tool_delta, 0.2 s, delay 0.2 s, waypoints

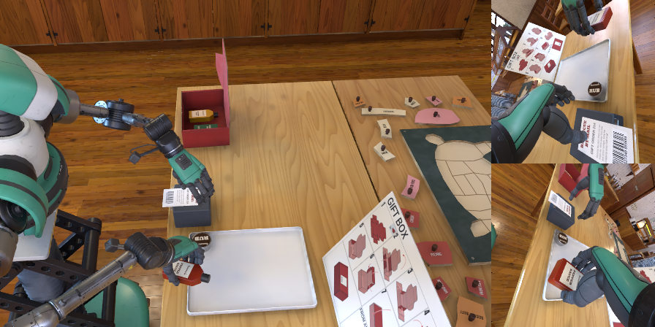R -162 957 680, 16 98 -6, 33 0 95, 48, tips 16 12 124, 21 75 125, 4 75 125, -12 76 122, -27 71 109. L -160 960 948, 12 99 12, -68 -1 73, 70, tips 15 -4 125, 21 -89 125, 4 -89 126, -12 -90 121, -27 -92 108. Base. Camera 1892, 0 66 75, 100 1 0

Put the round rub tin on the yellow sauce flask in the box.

R500500500500500500486t500511499i500492499m500496499r500499500l500500500 L553414530504500515499t500500500i500500500m500500500r500500500l500501500 B500499500
